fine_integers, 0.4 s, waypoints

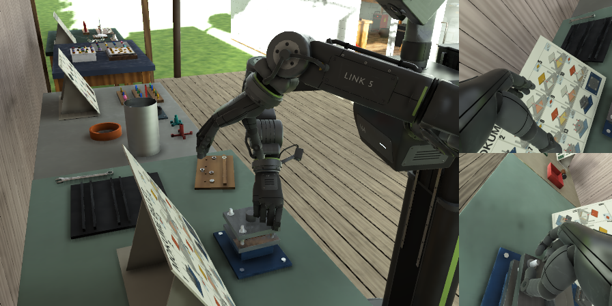R 433 184 87, 0 0 -100, 12 99 0, 11, tips 14 22 91, 14 57 92, 6 36 62, -8 34 55, -19 34 49. L 538 272 312, 0 0 -100, -94 34 0, 81, tips 13 10 103, 18 -89 104, 3 -90 105, -11 -90 102, -24 -88 86. Base. Camera 641 927 619, -13 -90 -42, -99 15 0
43275,18352,8689,1860,31310,-46,1145,1449,2233,9074,1445,5652,9189,558,3625,6216,-839,3369,5530,-1855,3375,4878,53848,27207,31221,-18018,25723,-1,8060,1263,1034,10330,1773,-8905,10425,338,-8955,10524,-1054,-9011,10210,-2367,-8789,8573,0,0,0

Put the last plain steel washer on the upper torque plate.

43450,16129,11638,1860,31310,-42,1122,1457,2240,9075,1402,5683,9181,560,3631,6168,-844,3422,5470,-1843,3377,4896,53845,27214,31220,-18016,25721,3,8060,1263,1034,10330,1774,-8905,10425,338,-8955,10524,-1054,-9011,10210,-2367,-8788,8573,-11,15,-5
